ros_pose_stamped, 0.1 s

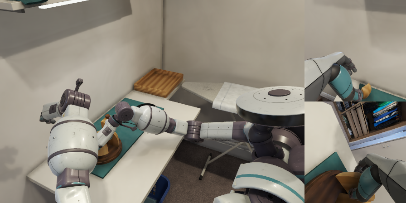R 872 102 105, 61 6 -79, -10 100 0, 47, tips 22 25 153, 30 92 154, 5 92 154. L 900 227 360, 36 -50 -79, -82 -58 0, 64, tips 22 -16 153, 30 -100 154, 5 -100 155. Base. Camera 129 717 936, 46 -72 -52, -85 -53 -1
right_pose: {position: {x: 0.8725, y: 0.1021, z: 0.1049}, orientation: {x: -0.046, y: 0.946, z: 0.017, w: 0.321}}
right_gripper: {position: 0.0471}
right_thumb: {thumb_x: 0.0219, thumb_y: 0.0246, thumb_z: 0.1529}
right_index: {index_x: 0.0302, index_y: 0.0919, index_z: 0.1544}
right_middle: {middle_x: 0.0054, middle_y: 0.0923, middle_z: 0.1541}
left_pose: {position: {x: 0.8996, y: 0.2268, z: 0.3597}, orientation: {x: 0.840, y: -0.434, z: 0.289, w: 0.149}}
left_gripper: {position: 0.0639}
left_thumb: {thumb_x: 0.0216, thumb_y: -0.0156, thumb_z: 0.1533}
left_index: {index_x: 0.0299, index_y: -0.1000, index_z: 0.1544}
left_middle: {middle_x: 0.0055, middle_y: -0.0998, middle_z: 0.1546}
base: {forward: 0.0000, left: 0.0000, turn_left: 0.000}

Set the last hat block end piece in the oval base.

right_pose: {position: {x: 0.8718, y: 0.0996, z: 0.0919}, orientation: {x: -0.046, y: 0.945, z: 0.017, w: 0.322}}
right_gripper: {position: 0.0324}
right_thumb: {thumb_x: 0.0231, thumb_y: 0.0528, thumb_z: 0.1460}
right_index: {index_x: 0.0298, index_y: 0.0726, index_z: 0.1503}
right_middle: {middle_x: 0.0056, middle_y: 0.0811, middle_z: 0.1512}
left_pose: {position: {x: 0.8992, y: 0.2267, z: 0.3600}, orientation: {x: 0.840, y: -0.434, z: 0.289, w: 0.149}}
left_gripper: {position: 0.0637}
left_thumb: {thumb_x: 0.0218, thumb_y: -0.0152, thumb_z: 0.1533}
left_index: {index_x: 0.0298, index_y: -0.1004, index_z: 0.1544}
left_middle: {middle_x: 0.0055, middle_y: -0.0998, middle_z: 0.1545}
base: {forward: 0.0000, left: 0.0001, turn_left: 0.000}
